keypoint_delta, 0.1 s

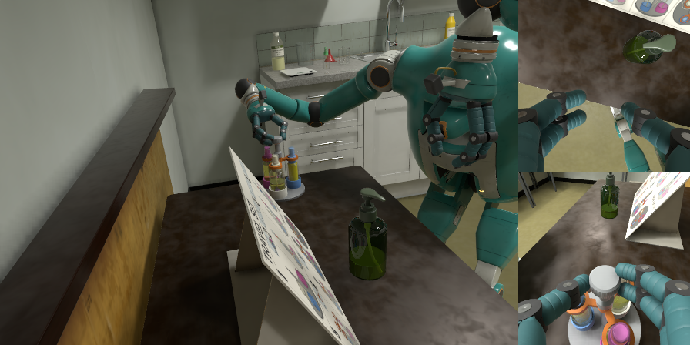R 14 353 1073, 35 50 -79, -90 -4 -43, 25, tips 0 -21 145, 12 20 146, -12 21 146. L 292 247 584, -12 99 0, -37 -5 93, 35, tips 0 27 145, 12 -26 146, -12 -25 146. Base. Camera 527, -4 39 92, 99 11 0

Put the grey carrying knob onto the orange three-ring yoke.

R500500500504501501496501498t500498500i500502500m500502500 L500500500498500504501500496t500500500i500499500m500499500 B500500500
